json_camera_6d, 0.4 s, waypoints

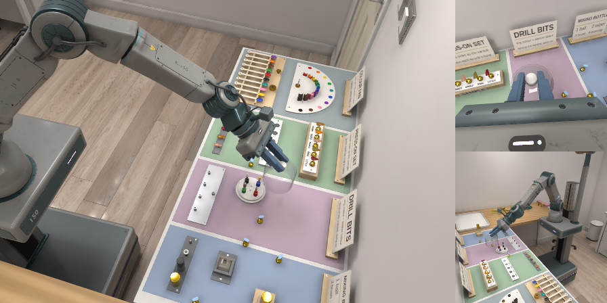R 134 29 903, 67 67 31, -43 70 -57, 21. Base. Camera 877, 6 -62 -79
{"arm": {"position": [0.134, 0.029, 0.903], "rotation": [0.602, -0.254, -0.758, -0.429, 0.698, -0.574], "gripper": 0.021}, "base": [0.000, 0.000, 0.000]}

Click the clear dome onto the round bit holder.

{"arm": {"position": [0.070, 0.032, 0.930], "rotation": [0.603, -0.251, -0.757, -0.432, 0.695, -0.575], "gripper": 0.000}, "base": [0.001, 0.000, 0.000]}
